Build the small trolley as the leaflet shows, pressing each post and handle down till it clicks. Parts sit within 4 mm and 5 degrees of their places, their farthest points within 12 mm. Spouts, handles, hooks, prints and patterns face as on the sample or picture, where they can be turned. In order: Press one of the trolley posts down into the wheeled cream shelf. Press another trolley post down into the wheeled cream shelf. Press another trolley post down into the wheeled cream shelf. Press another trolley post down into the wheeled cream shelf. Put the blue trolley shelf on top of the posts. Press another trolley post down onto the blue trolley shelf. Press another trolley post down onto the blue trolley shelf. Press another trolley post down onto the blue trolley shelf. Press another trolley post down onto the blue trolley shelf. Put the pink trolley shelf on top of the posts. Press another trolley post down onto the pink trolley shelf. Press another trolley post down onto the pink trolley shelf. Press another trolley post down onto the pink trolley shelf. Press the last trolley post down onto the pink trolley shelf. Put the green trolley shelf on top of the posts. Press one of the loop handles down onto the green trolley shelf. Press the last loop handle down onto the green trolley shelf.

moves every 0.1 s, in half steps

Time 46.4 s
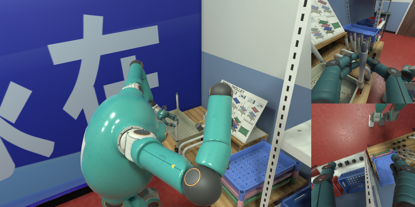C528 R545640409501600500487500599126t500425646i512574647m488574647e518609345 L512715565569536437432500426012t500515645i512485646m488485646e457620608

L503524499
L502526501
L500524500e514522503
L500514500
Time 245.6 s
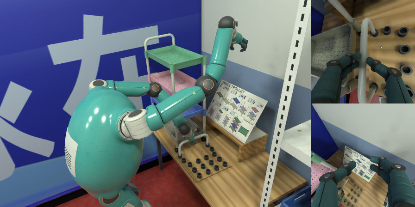C528 R601586545544565561585492448032t500475645i512524646m488524647e545602469 L541741557527578556535546419012t500515645i512488646m488486646e485640556

L503424488501494503500
L509410478503490503500
L515402467505486504500e507442471
L515396472504488501500e505434476
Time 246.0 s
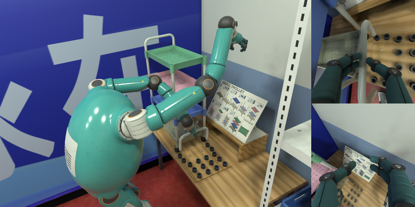C528 R601586545544566561585492448032t500475645i512524646m488524647e545602469 L542723553522577559540548422011t500515645i512488645m488486646e486627554

L512392481503492497500
L507392492502496494500
L508388497500498494500
L507390498498500493500
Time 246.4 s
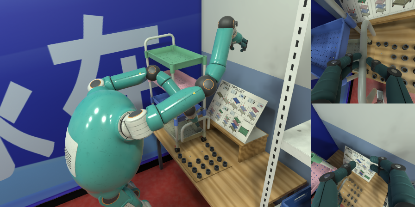C528 R601586545544565561585492448032t500475645i512524646m488524647e545602469 L545699550523576561544548424011t500515645i512488645m488486646e485611554

L507392498498502493500i500505499m500510497
L508390501499502491500
L507390503499502491500
L507390505499502491500
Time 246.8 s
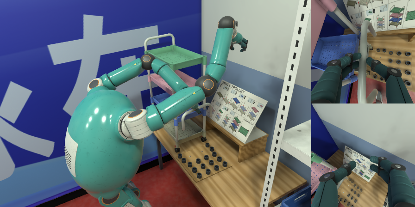C528 R601586545544566561585492448032t500475645i512524646m488524647e545602469 L547676550528575560546544423011t500515645i512488646m488486647e480595558

L507392505499502491500
L507392505497502490500e464438510
L505390504497502490500
L505388504499504491500
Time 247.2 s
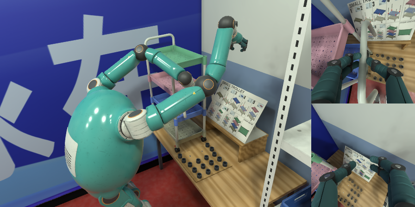C528 R601586545544565561585492448032t500475645i512524646m488524647e545602469 L548652551535574558548540421011t500515645i512488646m488486647e472582560

L504392506499504491500
L505390509499504491500
L505390510497504490500
L502390512499504491500
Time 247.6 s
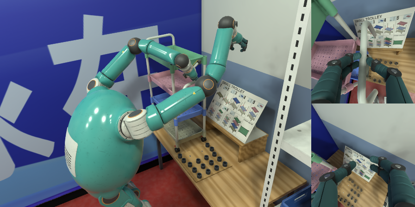C528 R601586545544566561585492448032t500475645i512524646m488524647e545602469 L549628553541572556547535419011t500515645i512488646m488486647e464573563

L499390513498502493500
L499390514500502496500e468466494
L498392516500504496500
L495392519
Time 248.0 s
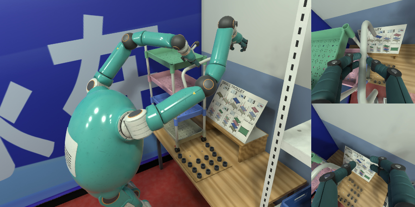C528 R601586545544565561585492448032t500475645i512524646m488524647e545602469 L549604556546570555547533418011t500515645i512488646m488486647e458566562

L491394522500502500500
L486394531500502504500
L481398538501502509500
L473410547502500516500
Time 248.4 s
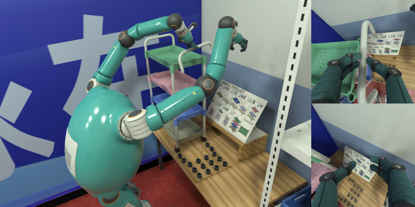C528 R601586545544566561585492448032t500475645i512524646m488524647e545602469 L546582563544572554545534417011t500515645i512488646m488486647e455563560

L464426554505500521500
L460450557505500526500
L459476555504498527500
L473504537505498521500
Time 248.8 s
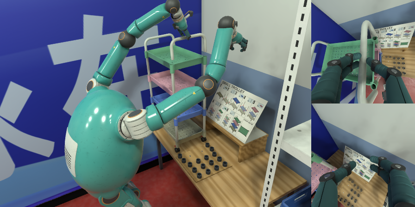C528 R601586545544565561585492448032t500475645i512524646m488524647e545602469 L538571575531577556538544419011t500515645i512488646m488486647e456563556

L486520518
L495518507
hold
L500500500499500502500
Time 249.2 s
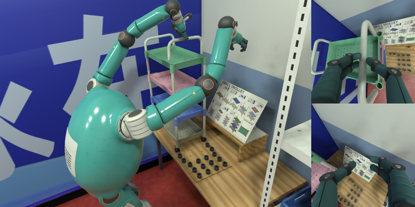C528 R601586546544566561585492448032t500475645i512524646m488524647e545602469 L536574577527578557537546419011t500515645i512488646m488486647e455563559

hold
L502500501500500500500
L500500500
hold
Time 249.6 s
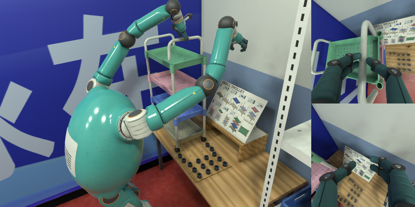C528 R601586545544566561585492448032t500475645i512524646m488524647e545602469 L536574577527578557536546419011t500515645i512488646m488486647e455563559

hold
L509502493504502500500
L518506486507504498500
L519512484507504498500t500490496m500511495
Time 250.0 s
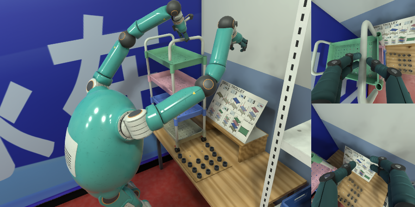C528 R601586545544566561585492448032t500475645i512524646m488524647e545602469 L538574576528576558536548420011t500515645i512488646m488486647e456563558

L515516489507504498500
L509520495
L503520499
L498522499
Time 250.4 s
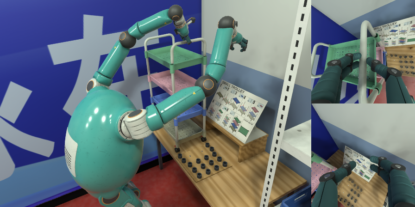C528 R601586545544566561585492448032t500475645i512524646m488524647e545602469 L540578574530574560534551421011t500515645i512488646m488486646e456564559

L496524500501500498500
L497526501501500496500
L499532502
L503528503500500500500i500507497m500511496
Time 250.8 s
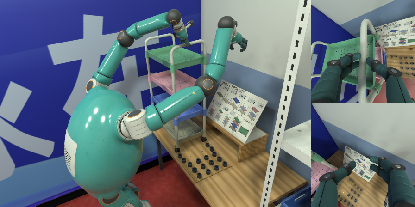C528 R601586545544565561585492448032t500475645i512524646m488524647e545602469 L539583574531573561535551421011t500515645i512488646m488486646e454563563

hold
hold
hold
hold
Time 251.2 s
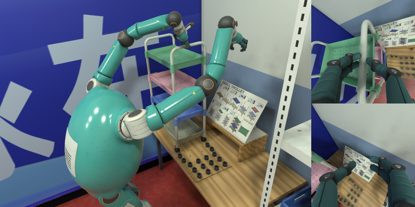C528 R601585545544565561585492448032t500475645i512524646m488524647e545602469 L539584574531573561536551422011t500515645i512488645m488486646e453563564

hold
L502502501
L502502501
hold
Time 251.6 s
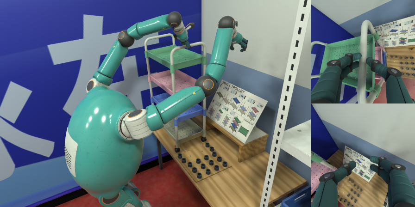C528 R601586545544565561585492448032t500475645i512524646m488524647e545602469 L539584574531573561536551421011t500515645i512488645m488486646e454563564

hold
hold
L501508503t500481491i500513495m500519492
L505518504499500502500t500469481i500523489m500529485
L508524507t500464475i500527485m500533481e503504503
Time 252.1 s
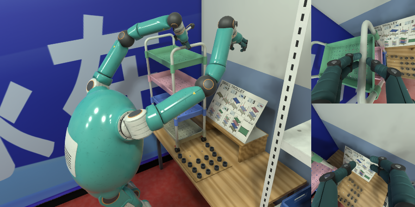C528 R601586545544565561585492448032t500475645i512524646m488524647e545602469 L539585574531573561536551422009t500514644i512489645m488486646e454564564

L510532508499500504500i500528485
L513540511497500507500t500466477m500534480
L516546513t500466477i500530484m500532483
L516546515
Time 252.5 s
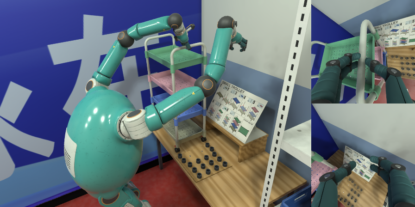C528 R601585545544565562585492448032t500475645i512524646m488524647e545602468 L540586574531572562536551422009t500511642i512486645m488485646e454564564

hold
hold
hold
L503522508496502505500t500475485i500525490m500527488
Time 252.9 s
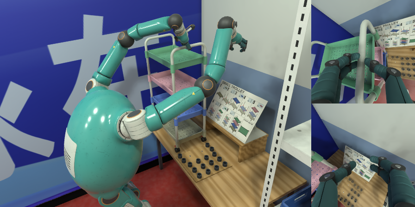C528 R601586545544565561585492448032t500475645i512524646m488524647e545602469 L540586574531572562536552422009t500510642i512485645m488484646e455564564

L496506500496502500500t500491496i500509498m500510497
L498502499t500501500i500499500m500499500
L498502499t500502500i500498500m500498500
Lt500502499i500496500m500497499
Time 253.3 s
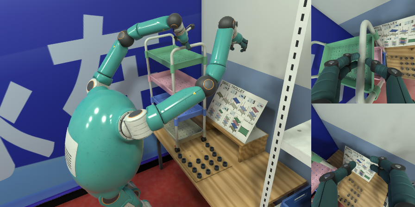C528 R601586546544566561585492448032t500475645i512524646m488524647e545602469 L539586574532573561536551421013t500513643i512484645m488482647e453563564

L498500499500500500500t500503500i500496501m500497500
L494486489t500510502i500491502m500493500
L485468479i500493501m500495500
L477448489t500511502i500493501m500494500
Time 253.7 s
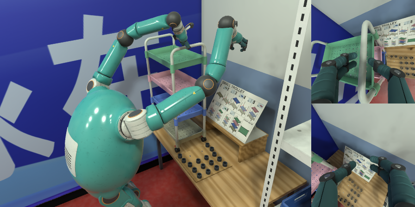C528 R601585545544565561585492448032t500475645i512524646m488524647e545602469 L538582572532572561536551422027t500521644i512477646m488476647e452562563

L471434512t500506501
L471436547t500507501i500494500m500494500
L476444568i500496500m500496500
L480456572t500506500i500494500m500495500
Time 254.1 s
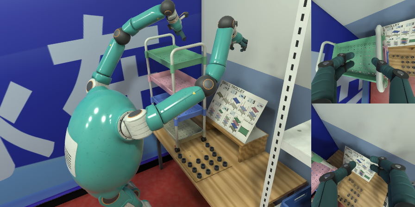C528 R601585545544565561585492448032t500475645i512524646m488524647e545602469 L532569580532573561536550421041t500529645i512471646m488471647e449559563

L483462560500500500500i500496500
L487472544t500506500i500494500m500495500
L493480529i500496500m500496500
L496492516
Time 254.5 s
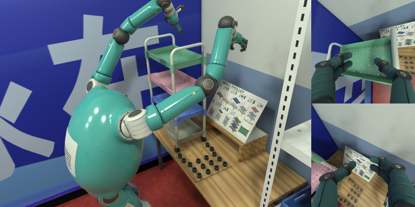C528 R601585545544565561585492448032t500475645i512524646m488524647e545602469 L529562590532573561536550421053t500536645i512465646m488466647e447559565

hold
hold
hold
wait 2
L501500498
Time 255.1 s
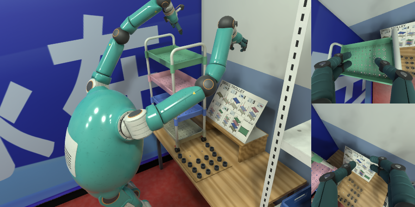C528 R601586545544565561585492448032t500475645i512524646m488524647e545602469 L529562590532573561536550421055t500537645i512465646m488465647e447559565

hold
hold
hold
hold
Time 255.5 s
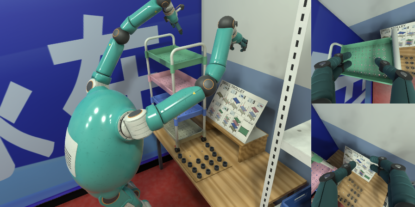C528 R601586545544565561585492448032t500475645i512524646m488524647e545602469 L529562590532573561536551421055t500537645i512465646m488465647e447559565

hold
hold
hold
hold
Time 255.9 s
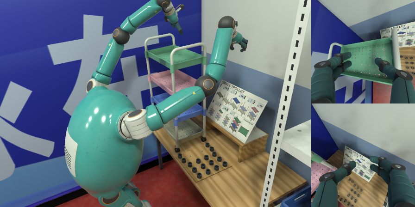C528 R601586545544565561585492448032t500475645i512524646m488524647e545602469 L529562590532573561536551421055t500537645i512465646m488465647e447559565

done
